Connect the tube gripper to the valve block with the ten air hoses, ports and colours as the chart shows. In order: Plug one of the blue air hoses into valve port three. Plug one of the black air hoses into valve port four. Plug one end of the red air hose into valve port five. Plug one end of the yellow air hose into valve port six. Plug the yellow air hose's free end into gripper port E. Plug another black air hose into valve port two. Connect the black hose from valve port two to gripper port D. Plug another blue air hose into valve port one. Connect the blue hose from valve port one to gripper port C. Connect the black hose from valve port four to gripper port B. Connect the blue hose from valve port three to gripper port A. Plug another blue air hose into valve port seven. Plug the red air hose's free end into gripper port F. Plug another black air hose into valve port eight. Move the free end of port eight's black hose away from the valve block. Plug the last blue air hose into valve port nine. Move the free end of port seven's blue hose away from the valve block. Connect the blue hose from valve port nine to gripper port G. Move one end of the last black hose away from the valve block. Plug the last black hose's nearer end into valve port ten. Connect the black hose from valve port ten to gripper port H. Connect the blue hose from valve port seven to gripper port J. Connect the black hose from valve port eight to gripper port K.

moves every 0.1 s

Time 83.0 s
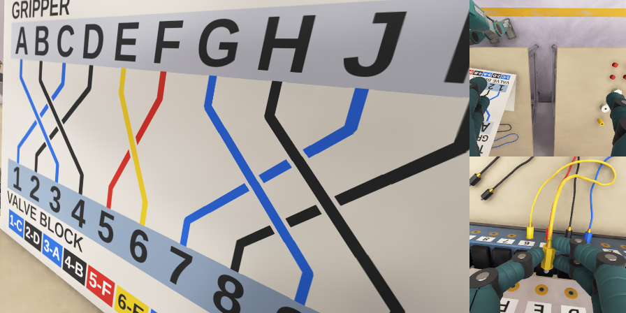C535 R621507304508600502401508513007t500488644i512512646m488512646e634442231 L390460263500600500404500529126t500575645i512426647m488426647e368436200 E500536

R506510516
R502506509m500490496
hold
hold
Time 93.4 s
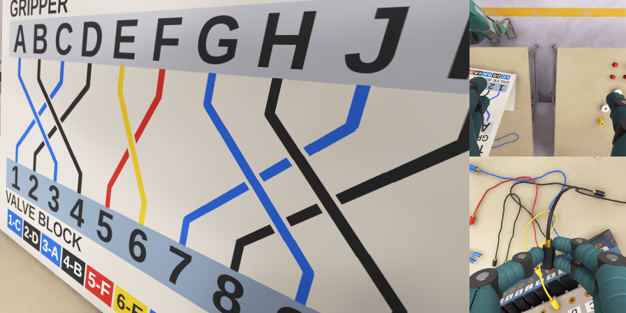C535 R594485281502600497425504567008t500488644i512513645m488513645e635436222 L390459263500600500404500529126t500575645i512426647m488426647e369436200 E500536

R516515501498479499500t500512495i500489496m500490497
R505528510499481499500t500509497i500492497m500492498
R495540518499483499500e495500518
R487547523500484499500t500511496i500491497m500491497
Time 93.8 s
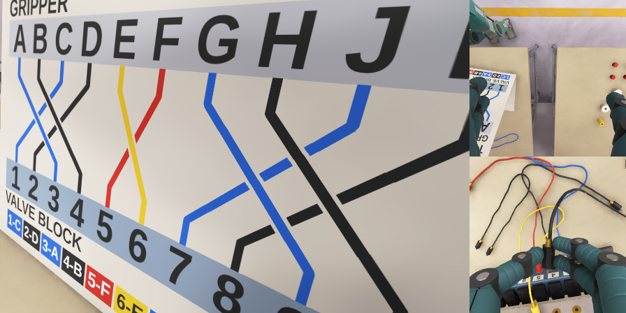C535 R597497285505600495409506542008t500487644i512513646m488513646e635438224 L390459263500600500404500529126t500575645i512426647m488426647e369436200 E500536

R484550526500484499500t500513494i500490496m500490496
R483552526500485500500t500515493i500488495m500489495
R486550527500488500500i500487495m500488495
R491546527501490500500t500516492i500486494m500487494
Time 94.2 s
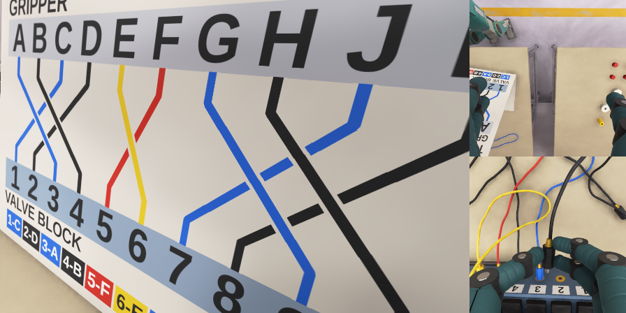C535 R590519296507600496402508521008t500488644i512513646m488512646e630441241 L390459263500600500404500529126t500575645i512426647m488426647e369436200 E500536

R496541526501493500500m500487495e487512529
R501534524501497500500
R504524520
R504516514
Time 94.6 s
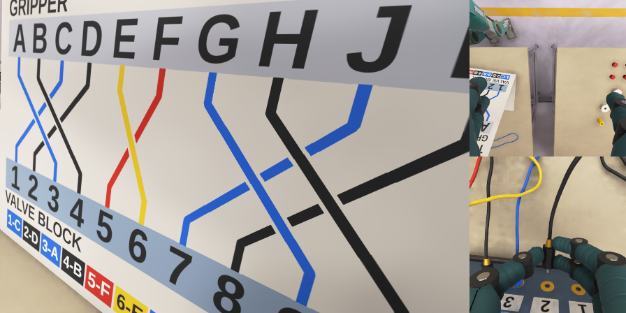C535 R590534307507600497401508514007t500488644i512513646m488512646e625447252 L390459263500600500404500529126t500575645i512426647m488426647e369436200 E500536

R502508507t500514494i500489496m500489496
Rt500511496i500491497m500491497
R500500500
hold
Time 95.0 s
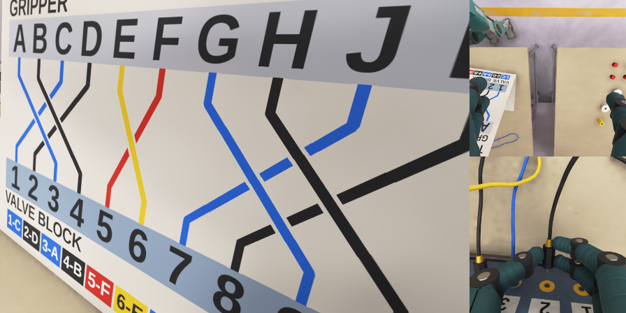C535 R590536309507600497401507514008t500488645i512513646m488513646e624448253 L390459263500600500404500529126t500575645i512426647m488426647e369436200 E500536

Rt500511495
R501500504501500500500
R502499507
R502499508501500500500
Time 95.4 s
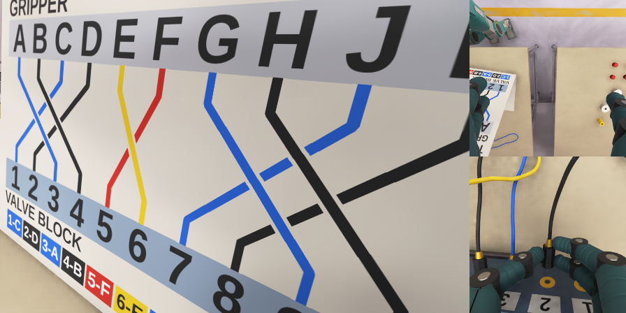C535 R591536310507600498401507514008t500488645i512513646m488513646e624448253 L390459263500600500404500529126t500575645i512426647m488426647e369436200 E500536

R501499508502500500500
R501499508
R501499506
R502500505
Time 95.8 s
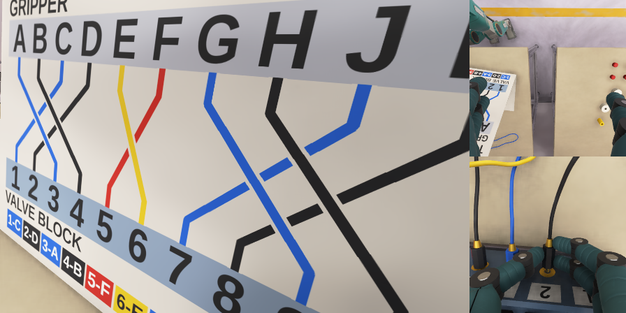C535 R591536313507600500401507514008t500488645i512513646m488513646e623449254 L390459263500600500404500529126t500575645i512426647m488426647e369436200 E500536

R502500506t500512495i500490496m500490496
R502499508t500514493i500488495m500489495
R503499509t500515492i500487494m500487494
R504499510t500516492i500486494
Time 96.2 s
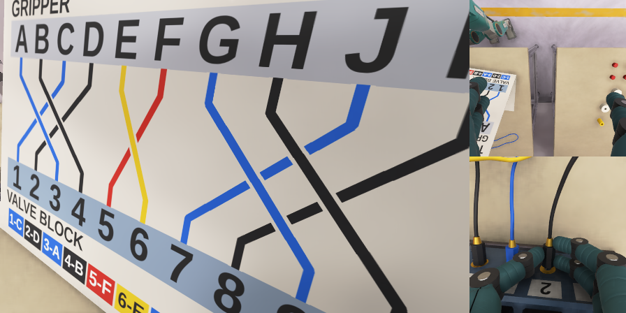C535 R592536315507600499401507514008t500488644i512514646m488513646e622449256 L390459263500600500404500529126t500575645i512426647m488426647e369436201 E500536

R504499511m500486494
R504498513
R505498514
R504498512
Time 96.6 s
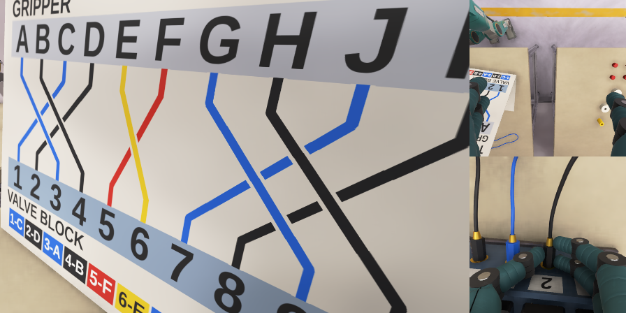C535 R592535316507600498401507514008t500489644i512514646m488513646e622450257 L390459263500600500404500529126t500575645i512426647m488426647e369436201 E500536

R504497512
hold
hold
R502498507
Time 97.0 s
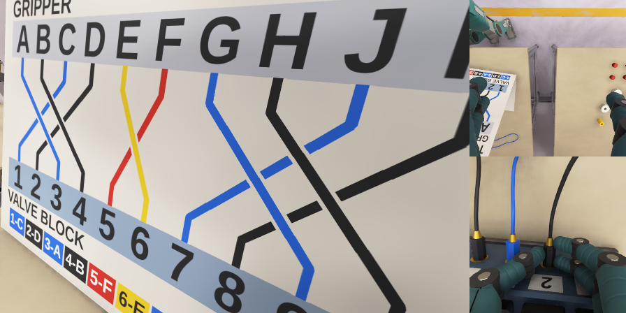C535 R592535316507600498401507513008t500489644i512514646m488513646e622450257 L390459263500600500404500529126t500575645i512426647m488426647e369436201 E500536

R501499503
R500500500
R499500498t500512494i500490496m500490496
R499500498t500504498i500497499m500496499
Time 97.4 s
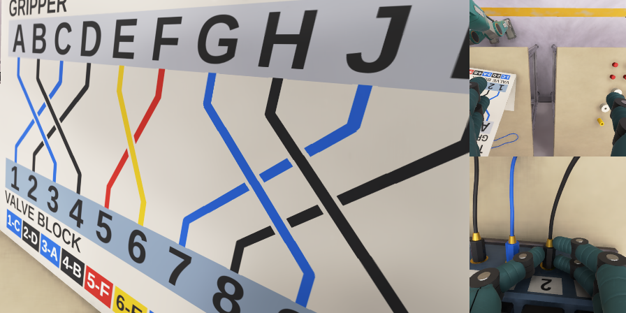C535 R592535315507600500401507514008t500488644i512514646m488513646e623449255 L390459263500600500404500529126t500575645i512426647m488426647e369436200 E500536

R499500498t500499500i500501500m500501500
Rt500498500i500503500m500502500
Rt500497500i500504500m500504500
hold
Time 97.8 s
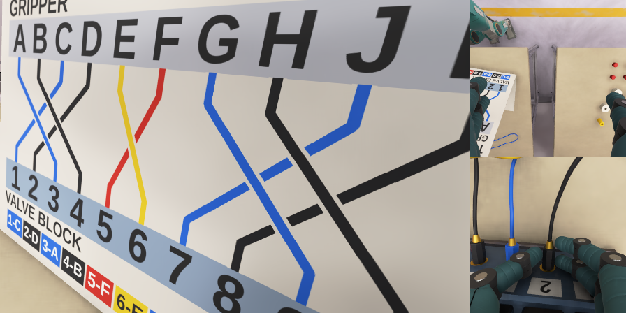C535 R592536315507600500401507514014t500485644i512517646m488516646e623449255 L390459263500600500404500529126t500575645i512426647m488426647e369436200 E500536

Ri500501500
Rt500497500i500501500
Rt500497501m500501500
R500499500t500497501m500501500
R500498499i500501501
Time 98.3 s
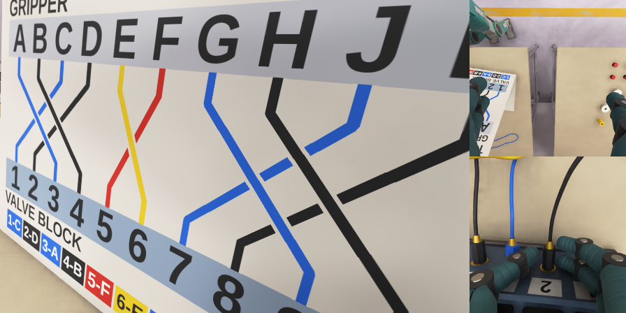C535 R592535315507600500401507514019t500481645i512518646m488518646e623449255 L390459263500600500404500529126t500575645i512426647m488426647e369436200 E500536

R498494495
R496488489500501500500e503489492
R491481484500503500500
R484477483500507500500t500499500m500501500
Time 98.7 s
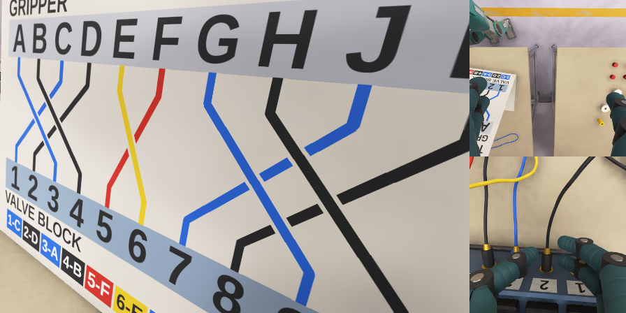C535 R589529309507600500402507518020t500481645i512519647m488518646e624445252 L390459263500600500404500529126t500575645i512426647m488426647e369436200 E500536

R475481494500515501500
R466485509500523501500t500499500i500501500m500501500
R457489522500530501500t500499500
R451490528500535501500t500499500m500501500e464496535
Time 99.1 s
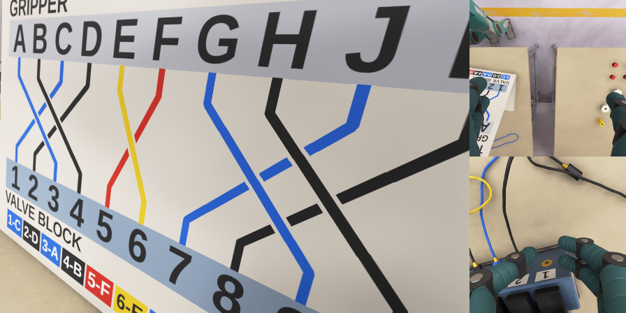C535 R572523314505600498416505553022t500480645i512520647m488519647e618443258 L390459263500600500404500529126t500575645i512426647m488426647e369436200 E500536

R448490530501538502500t500499500e460496534
R449490529502538501500t500499500i500501500m500501500e459497530
R450491529502537501500m500501500e457499528
R451491528502536501500t500499500m500501500e457499524
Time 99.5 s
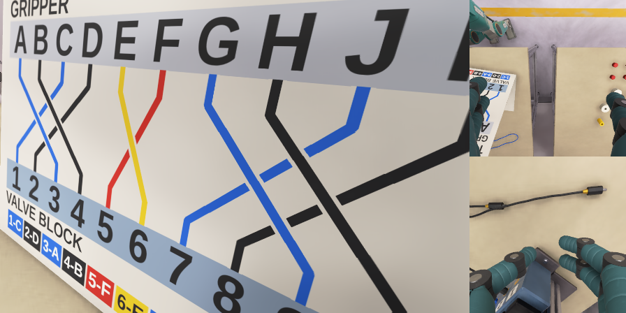C535 R549519327502600498458503591024t500479645i512520647m488520647e599442272 L390460263500600500404500529126t500575645i512426647m488426647e369436200 E500536

R456492525502534501500e460500519
R465493520502528501500e466500514
R475494515502520501500
R484498509501513500500t500499500i500501500m500501500
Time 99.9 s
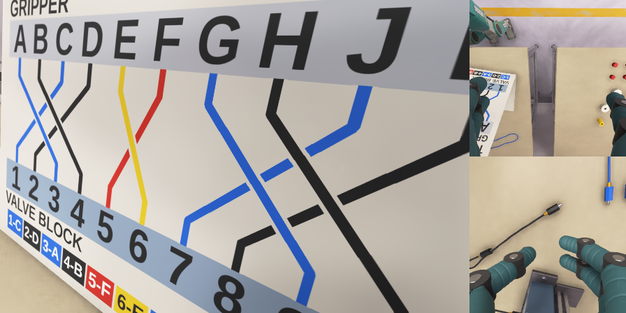C535 R535516334500600499494501600025t500478645i512521647m488521647e584442279 L390459263500600500404500529126t500575645i512426647m488426647e369436200 E500536

R486499508501513500500
R484502510501514500500
R483511510501514500500
R485520508501512500500
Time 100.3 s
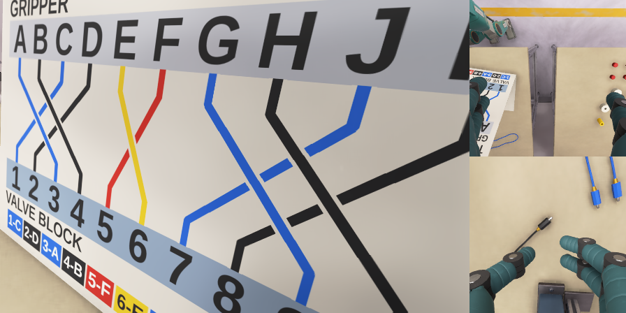C535 R528519338500600500515500599027t500477645i512521647m488521647e576444281 L390459263500600500404500529126t500575645i512426647m488426647e369436200 E500536

R492523505501507500500
R498519502
R500510500
R500503500
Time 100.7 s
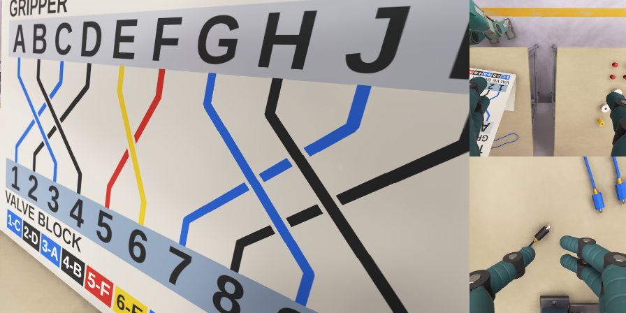C535 R527525339500600500519500598027t500477645i512521647m488521647e573449283 L390459263500600500404500529126t500575645i512426647m488426647e369436200 E500536

hold
hold
R500500500500495500500
R501500500500489500500
R501500500500480500500e500499500
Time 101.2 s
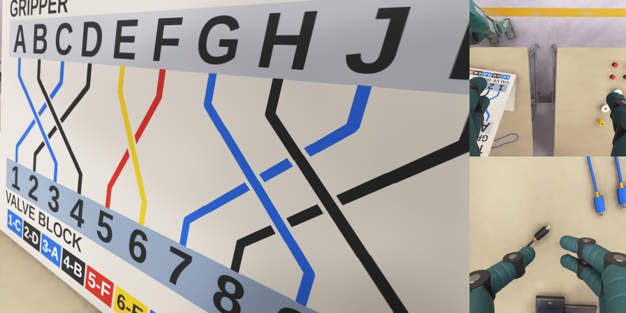C535 R527526339500600500511500599027t500477645i512521647m488521647e573450283 L390459263500600500404500529126t500575645i512426647m488426647e369436200 E500536

R500500500500472500500
R499500499500467500500
R500501499499463500500
R500500500499462500500
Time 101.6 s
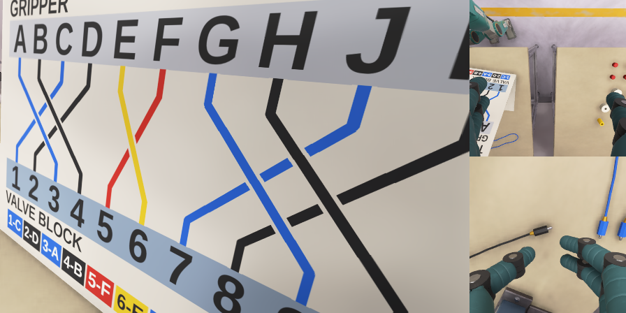C535 R527526339500600500463500593027t500477645i512521647m488521647e574451283 L390459263500600500404500529126t500575645i512426647m488426647e369436200 E500536

R501500499500462500500e502501500
R500500499500461500500
R500499499500462500500
R500501498500462500500
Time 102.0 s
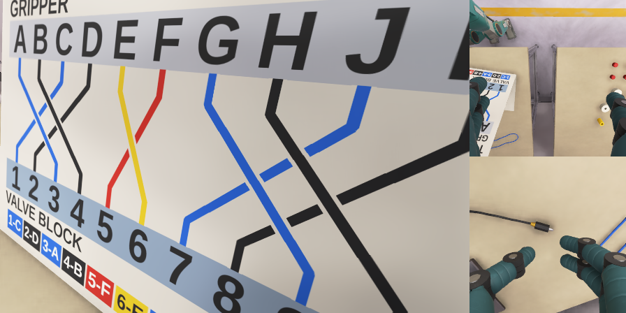C535 R527526339500600500418500558027t500477645i512521647m488521647e575452283 L390459263500600500404500529126t500575645i512426647m488426647e369436200 E500536

R501500498500462500500e503501500
R501500498499466500500
R500500499499469500500
R501502499500468500500
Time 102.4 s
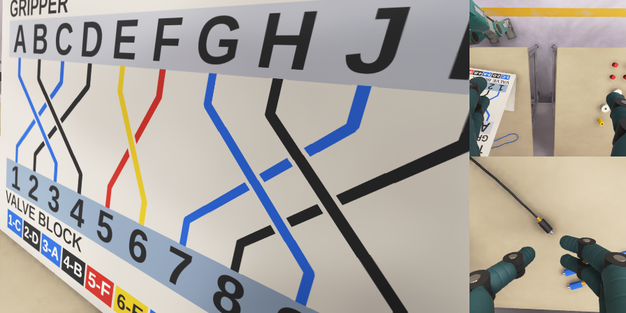C535 R527526338500600499400500508027t500477645i512521647m488521647e576453283 L390459263500600500404500529126t500575645i512426647m488426647e369436200 E500536

R500503498500467500500e503502500
R501505498500467500500
R500508498500469500500
R500513498500475500500
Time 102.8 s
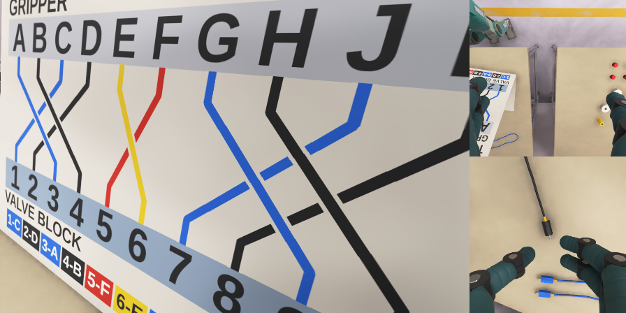C535 R528528337500600500408500460027t500477645i512521647m488521647e578455283 L390459263500600500404500529126t500575645i512426647m488426647e369436200 E500536

R501518499500482500500
R500520500500490501500e499509501
R500519500
R500511500500500500500
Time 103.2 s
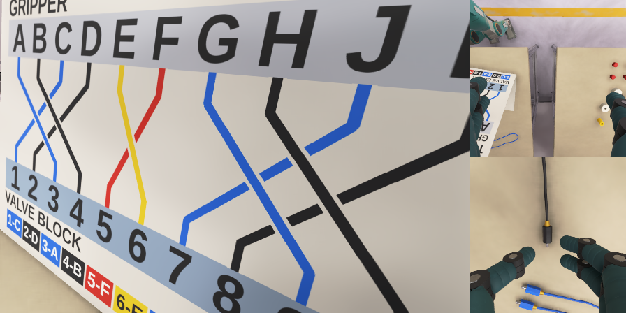C535 R528536337500600500417500444027t500477645i512521647m488521647e578460284 L390459263500600500404500529126t500575645i512426647m488426647e369436200 E500536

hold
hold
R501505498502501498500
R502511497505502495500t500501500i500498500m500499500
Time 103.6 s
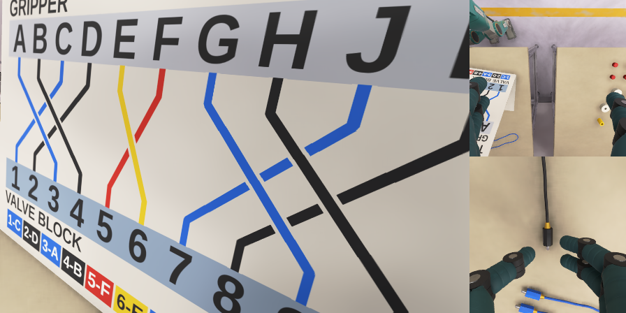C535 R528538337501600501416502445027t500477645i512521647m488521647e577460284 L390459263500600500404500529126t500575645i512426647m488426647e369436200 E500536

R502517496507503494500t500502499i500497499m500498499
R501521495507503494500t500503500m500497500
R501520496504502496500i500498499m500498499
R500515499502500498500t500501500m500499500
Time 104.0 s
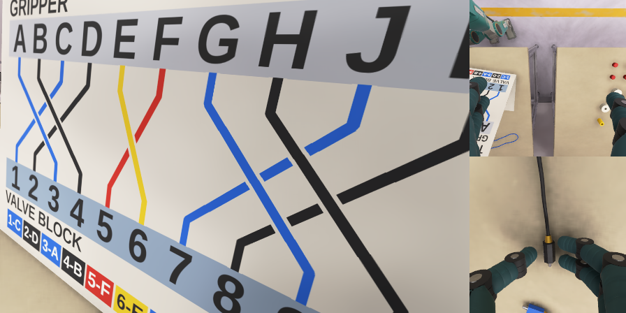C535 R529546335509599510415513449022t500480645i512519646m488519646e577462284 L390459263500600500404500529126t500575645i512426647m488426647e369436200 E500536

R500507500t500501500
Rm500499500
Rt500501500i500500501
hold
Rt500501500
